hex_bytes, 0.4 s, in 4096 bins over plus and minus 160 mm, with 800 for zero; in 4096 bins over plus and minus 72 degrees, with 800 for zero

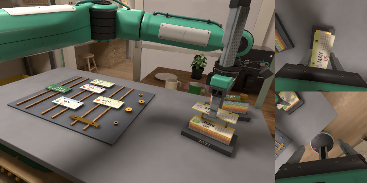R 159 53 178, 0 100 0, 51 0 -86, 110. L 259 272 455, 0 100 -1, -62 0 -78, 57. Base. Camera 387, 2 43 90, 100 -4 0

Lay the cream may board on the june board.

8008008008008008000008067F986380080080094F800800800
